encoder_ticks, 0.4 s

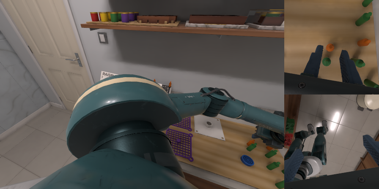R joints 10 131 22 116 -39 97 -146, 284 -304 478, 0 0 -100, 0 -100 0, 110. L joints 73 18 -85 51 -132 74 83, 670 231 98, 36 33 -87, 68 -73 0, 32. Torso joints 489. Base. Head 77 38. Camera 49 84 590, 18 77 -62, 97 -22 0
2165,3540,2300,3363,1608,3152,383,110,2879,2253,1077,2626,546,2889,2997,32,489,0,0,2048,2925,2481

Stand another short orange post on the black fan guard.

2165,3539,2300,3363,1608,3152,383,110,2848,2211,1074,2507,545,2810,2952,32,489,0,0,2048,2924,2481
